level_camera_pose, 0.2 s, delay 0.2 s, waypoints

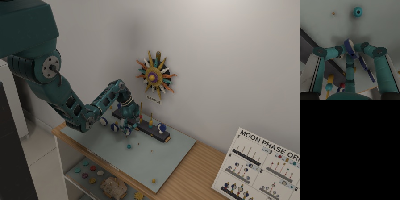R -46 877 957, -5 100 -8, -100 -5 8, 13, tips 0 -14 150, 15 9 152, -11 6 150. Base. Camera 952, 5 58 81, 100 -8 0
R489719489495600492400495508013t500500500i500500500m500500500 B500500500

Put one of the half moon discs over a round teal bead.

R489719489495600494400495508000t500503499i491495496m506497498
